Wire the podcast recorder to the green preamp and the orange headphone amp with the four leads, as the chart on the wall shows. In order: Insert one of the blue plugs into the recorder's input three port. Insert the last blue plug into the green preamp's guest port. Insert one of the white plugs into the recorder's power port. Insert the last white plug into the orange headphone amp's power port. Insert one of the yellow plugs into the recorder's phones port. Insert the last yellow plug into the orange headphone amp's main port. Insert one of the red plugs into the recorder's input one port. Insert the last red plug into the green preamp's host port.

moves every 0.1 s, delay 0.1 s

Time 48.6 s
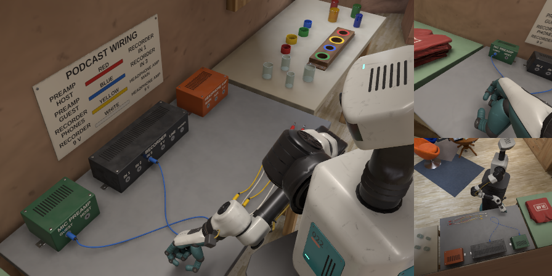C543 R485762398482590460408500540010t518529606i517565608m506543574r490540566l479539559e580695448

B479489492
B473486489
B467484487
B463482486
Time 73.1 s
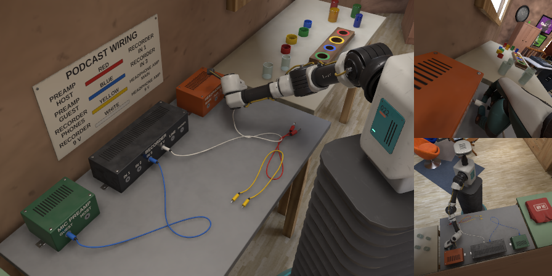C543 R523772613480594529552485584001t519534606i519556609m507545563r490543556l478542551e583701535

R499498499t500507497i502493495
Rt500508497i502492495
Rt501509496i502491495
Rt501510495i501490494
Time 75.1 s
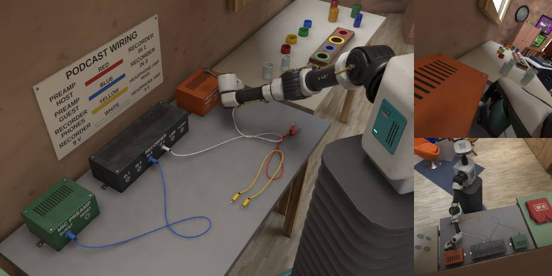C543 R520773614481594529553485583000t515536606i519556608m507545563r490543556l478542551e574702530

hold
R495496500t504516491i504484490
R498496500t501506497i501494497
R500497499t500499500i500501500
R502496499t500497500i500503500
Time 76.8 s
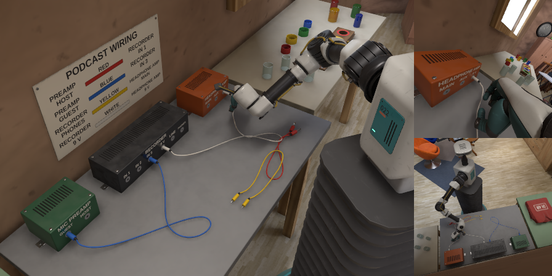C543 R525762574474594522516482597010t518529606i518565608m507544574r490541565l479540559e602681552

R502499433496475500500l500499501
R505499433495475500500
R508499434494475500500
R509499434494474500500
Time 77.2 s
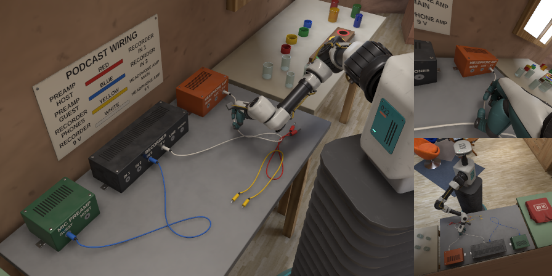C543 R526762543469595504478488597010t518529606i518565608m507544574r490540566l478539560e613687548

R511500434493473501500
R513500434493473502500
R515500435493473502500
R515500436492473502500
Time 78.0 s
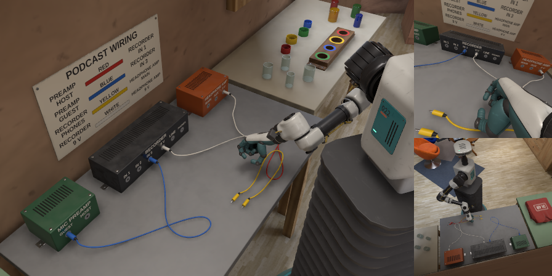C543 R537761495474591468421499562010t518529606i518565608m507544574r490540566l478539560e642703526

R503499488
R501500496499498500500
R500500498
hold
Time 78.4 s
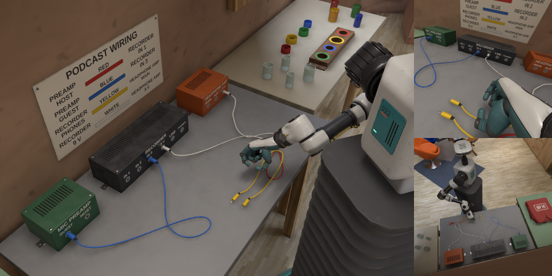C543 R539761491475590464417500555010t518529606i518565608m507544574r490540566l478539560e644703524

R499499498
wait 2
R499500499
R499501499
hold
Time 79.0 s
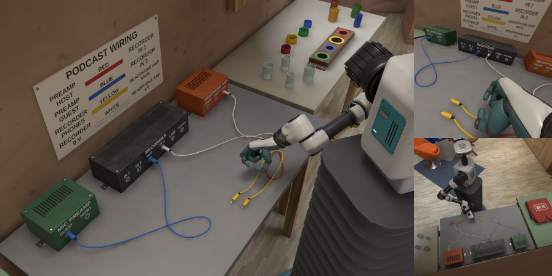C543 R539762491476590463417500555010t518529606i518565608m507544574r490540566l478539560e644703524

hold
hold
B501504500
B505514500
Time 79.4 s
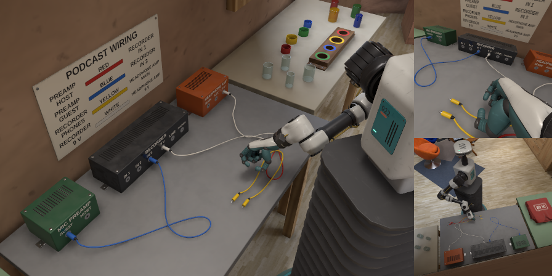C543 R539762490476590463417500555010t518529606i518565608m507544574r490540566l478539560e644703523

B511527499
B514535499
B512533499
B507519499
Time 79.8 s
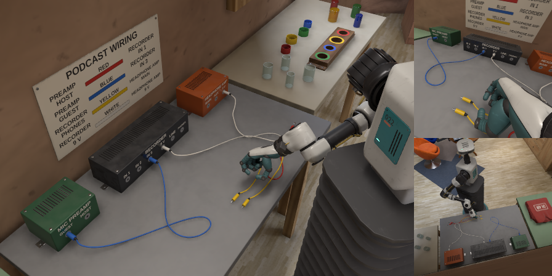C543 R538761476475590464417500556010t518529606i518565608m507544574r490540566l478539560e644704509

hold
hold
hold
hold
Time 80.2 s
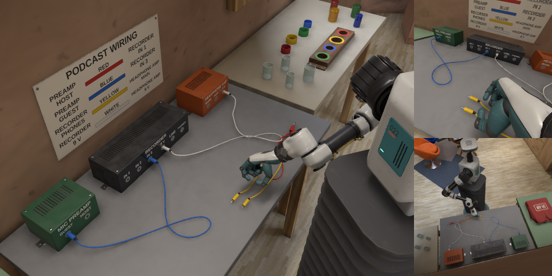C543 R538762478476590463417500556010t518529606i518565608m507544574r490540566l478539560e643702510

hold
hold
hold
hold
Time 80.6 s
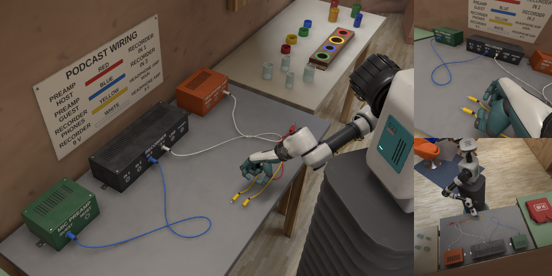C543 R538761475475590464417500556010t518529606i518565608m507544574r490540566l478539560e644703508

hold
hold
R497508495
R494519490
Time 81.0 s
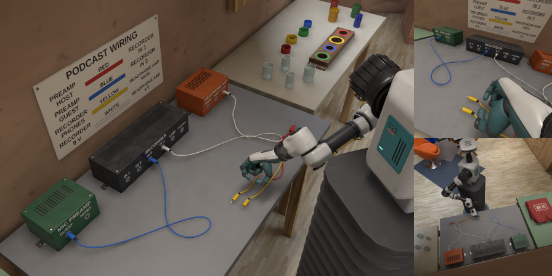C543 R538763476476590464417500556010t518529606i518565608m507544574r490540566l478539560e644704507

R491530485
R491535484
R492531486
R495523491
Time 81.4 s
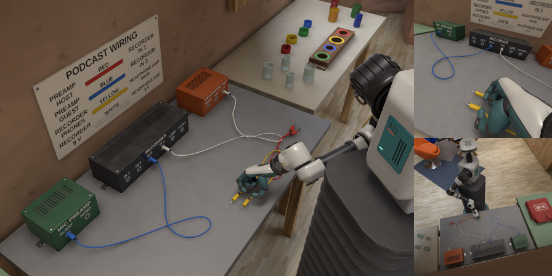C543 R534776470476590464417500556010t518529606i518565608m507544574r490540566l478539560e643715491

R499515494
R502510496
R502505497
hold
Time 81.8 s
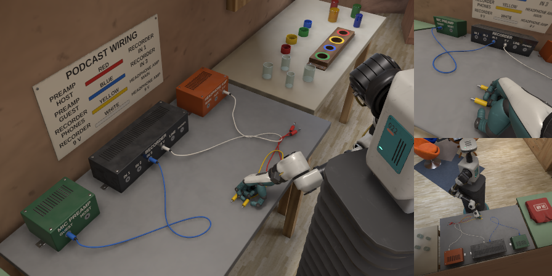C543 R535781469475590464417500556010t518529606i518564608m507544574r490540566l478539560e643717487

hold
R499499499t500505500i501495500
hold
hold
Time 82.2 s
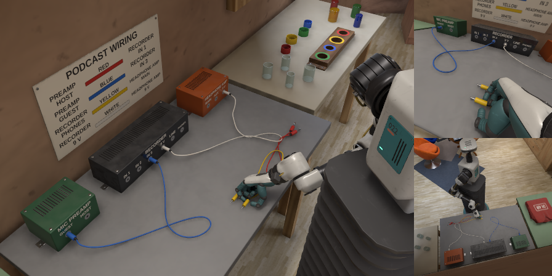C543 R535781469475590463417500556005t518533606i518561608m507544574r490540566l478539560e643717487

Ri500495500
Ri500495500
Rt500501500i499500500
Rt500501498i500498498l500500499
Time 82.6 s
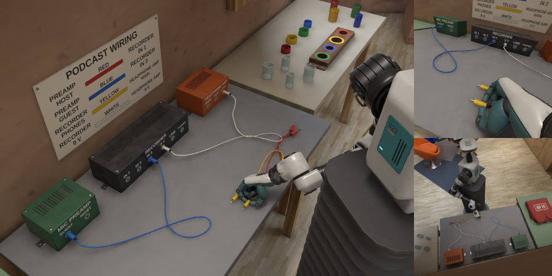C543 R534781469475590463417500556002t518534606i518558608m507544574r490540566l478539560e643717487

Rt501505496i501495496m500500497r500500497l501500498
Rl501501497
Rt500501499i500497499m500500497r500500497
Rt500502500i501496499m500500497r500500497l501501497
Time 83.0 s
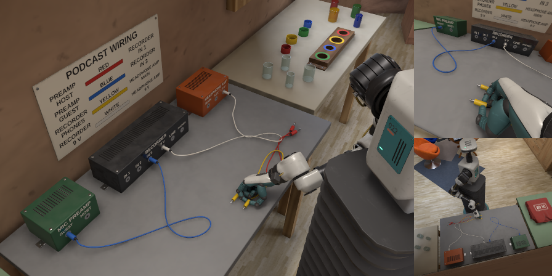C543 R535781469475590464417500556001t518535605i519557607m507544571r490540563l479540557e643717487

Rm500500497r500500497
Rt500503500m500500497l500500498
Rt500504499m500500497r500500497l500500498
hold
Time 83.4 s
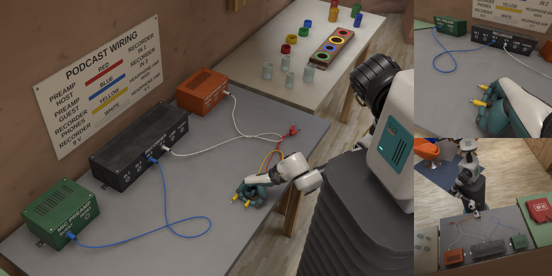C543 R535781469475590463417500556001t518535606i519557607m507544567r490540560l479540554e643717487

Rm500500497r500501497l500501498
R500499500
hold
Ri500496498m500501498r500501499l500501499
R499499499
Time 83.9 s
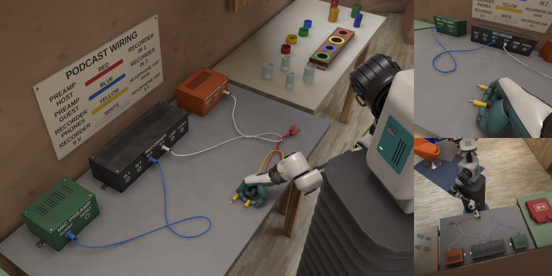C543 R535781469475590463417500556001t518535606i519557607m507544564r490541557l478541552e643717487

hold
Rr499501499
R499493499
R499483499
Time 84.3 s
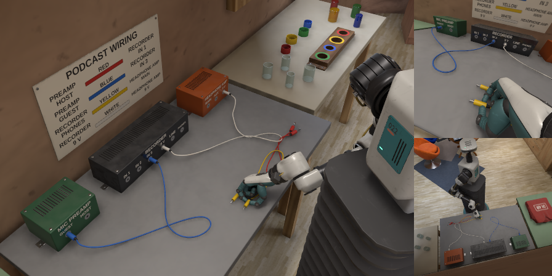C543 R535781469476590463417500556001t518535606i519557607m507545563r490542557l478542552e643716487

R494475506500504499500
R484471518498512498500
R474473529497520498500
R468478535496525498500t501505498i501495498r500501500
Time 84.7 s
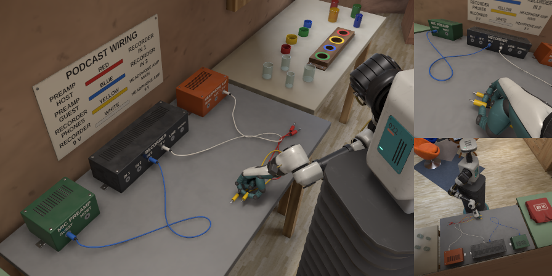C543 R529770476472589465426503568001t518535606i519557607m507545563r489542556l478542552e638715497

R466485539496527498500t501506497i501494498l500500499
R467490540496528498500t501507497i501493497
R469494541497528498500t501508496i501493496r500501499
R469496542497528499500t501509496i501492496
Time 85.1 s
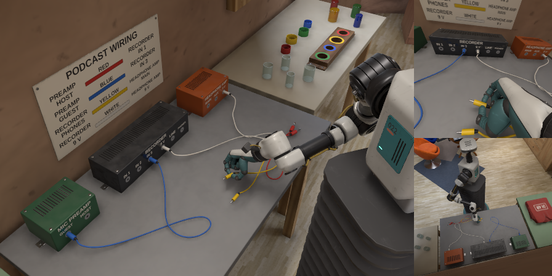C543 R515766493462588472458510590001t518535606i519556608m507545563r490543556l478542551e621714508

R470498542496528499500t502510495i502491495
R471499542496528499500
R473499542496528499500t501510495i502490495
R475500542495527499500
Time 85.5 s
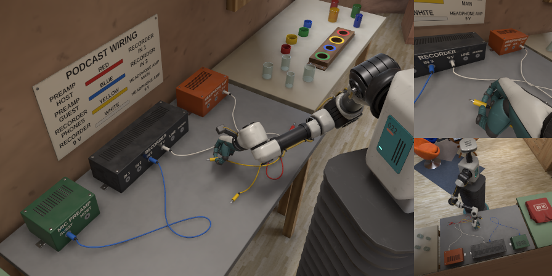C543 R505766509455587482491516598000t518535606i519556608m507545563r490543556l478542551e605713512

R476500543495527499500
R477501543495527498500
R479501542495527498500
R480502542494527499500
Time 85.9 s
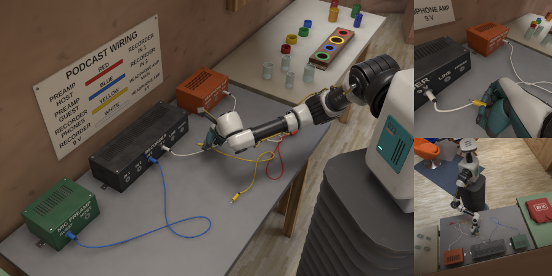C543 R495767528452587493529523593000t518535606i519556608m507545563r490543556l478542551e589711512

R480505539495523500500
R480510533496517501500
R483512521498509500500
R488510511
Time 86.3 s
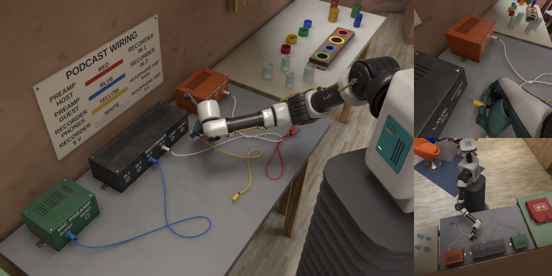C543 R486770544451587501555530578000t518535606i519556608m507545563r490543556l478542551e573710506

R493505503
R498501500t501509495i501492495
Rt501506497i501495497
Rt501505498i501496498
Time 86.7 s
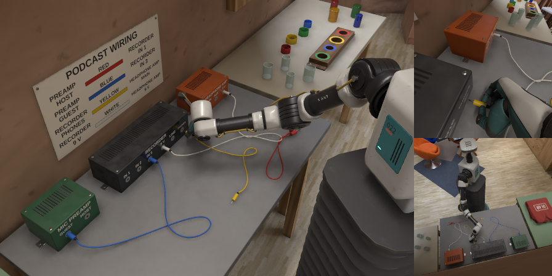C543 R483773546451587502555529578000t518535606i519556608m507545563r490543556l478542551e570710503

hold
hold
hold
R502498499
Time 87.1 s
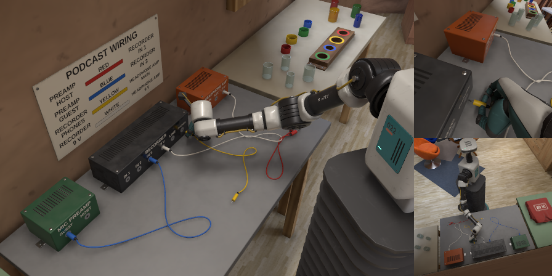C543 R483773546451587502555529578001t518535606i519556608m507545563r490543556l478542551e570710503

hold
hold
hold
R500497501500501501500
R499496502500502501500
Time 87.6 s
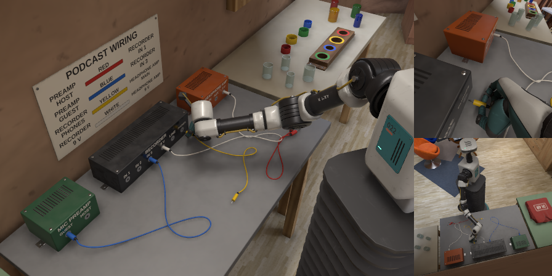C543 R484773546451587502556530578001t518535606i519556608m507545563r490543556l478542551e571710504

R497496502
R496497502
R495498502
R496498502
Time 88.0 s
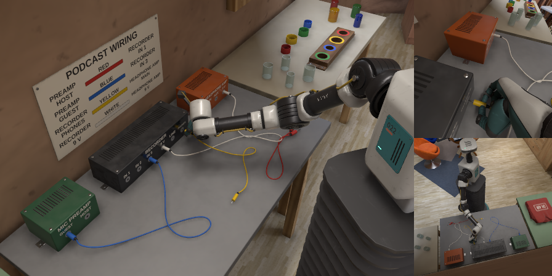C543 R482772548451587503556530577001t518535606i519556608m507545563r490543556l478542551e568709503

R498498501
R499498500500500500500
hold
Ri501494497
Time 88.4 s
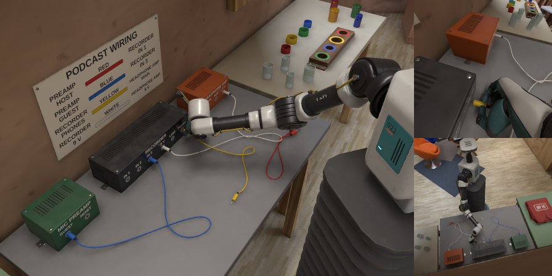C543 R481772548451587502557530577001t518535606i519556608m507545563r490543556l478542551e567709502

Rt501507497i501493496
Rt502512494i502489493m500500501r500499501l501500501
R500498500t503518490i504484489
R499498500t504521487i505481486
R498498501m500500499r500501500
R497498502i505480486r500501499
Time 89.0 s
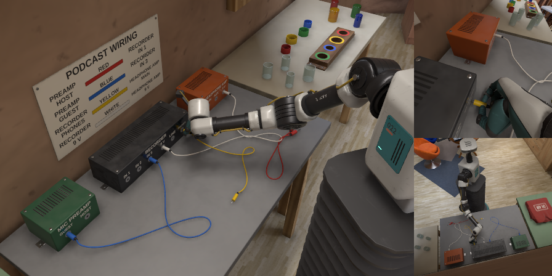C543 R481772548451587502556530577000t518536606i519556608m507545564r490542557l478542551e566709502

R496497502
R495497503
R494497504
R493497504
